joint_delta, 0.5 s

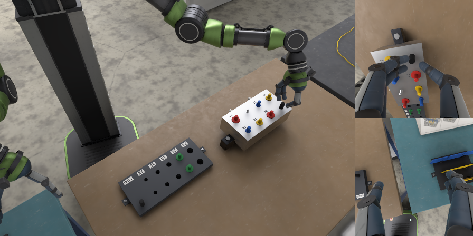R joints -1 16 106 40 -95 84, 645 -136 204, 53 2 -85, 14 -99 6, 126, tips 0 -75 146, 12 74 147, -12 74 147. L joints 56 48 47 33 -72 122, 516 762 142, -1 0 -100, 100 3 -1, 21, tips 0 19 145, 12 -18 146, -12 -20 146. Torso joints 677. Base. Camera 1017 153 896, -58 20 -79, 33 94 0

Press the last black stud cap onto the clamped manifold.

Ri500500500 L431270907509507520502t500501500i500498501m500500501 B500500500
